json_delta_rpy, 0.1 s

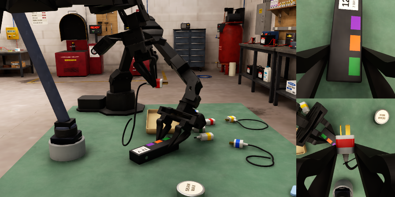R 252 -36 219, 28 1 -96, -1 -100 -1, 24. L 278 42 21, -43 -45 -78, -73 68 1, 45. Camera 318 -714 344, -11 96 -24, 99 11 -2

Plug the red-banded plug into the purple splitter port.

{"right": {"grip": 0.21}, "left": {"position": {"x": 11.0, "y": -2.3, "z": 0.2}, "rotation": {"roll": 0.0, "pitch": -0.2, "yaw": 5.0}, "grip": 0.52}}
